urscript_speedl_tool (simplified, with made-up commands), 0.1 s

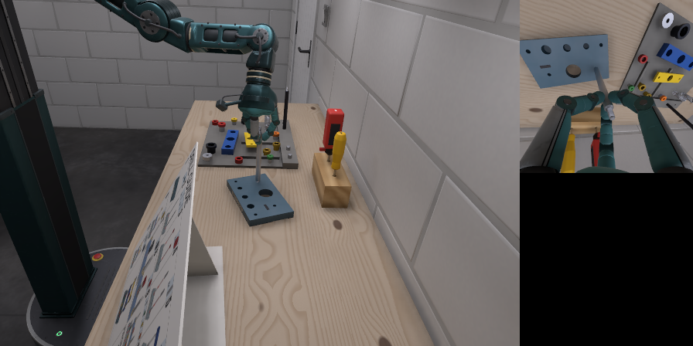R 12 385 849, 6 97 25, 21 -26 94, 8, tips 0 -12 152, 11 6 152, -11 7 152. Base. Camera 547, 2 51 86, 100 -4 0

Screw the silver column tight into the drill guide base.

speedl(in_tool([0.001, 0.006, 0.004, 0.00, -0.55, 2.14]), a=5)
rq_move(255)
set_thumb([0.000, 0.000, 0.000])
set_index([0.000, 0.000, 0.000])
set_middle([0.000, 0.000, 0.000])
set_base([0.000, 0.000, 0.00])
